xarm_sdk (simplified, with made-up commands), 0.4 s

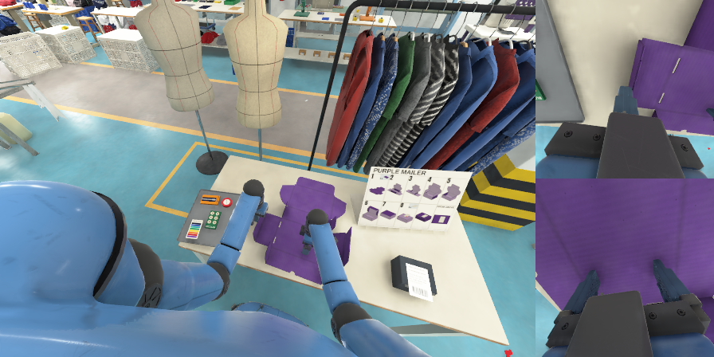R 473 -35 15, 0 0 -100, 100 -2 0, 90. L 477 212 80, 0 -1 -100, -2 -100 1, 0. Camera 95 25 883, 60 21 -77, 33 -94 0
right.set_servo_cartesian([473.3, -35.3, 14.8, 179.9, 0.1, 89.0])
right.set_gripper_position(817)
left.set_servo_cartesian([477.3, 212.4, 80.2, 179.5, -0.2, -1.0])
left.set_gripper_position(0)

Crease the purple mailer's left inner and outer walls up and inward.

right.set_servo_cartesian([472.3, -36.3, 1.5, 180.0, 0.2, 89.0])
left.set_servo_cartesian([479.6, 209.6, 23.3, 178.9, 0.0, -1.3])
left.set_gripper_position(4)
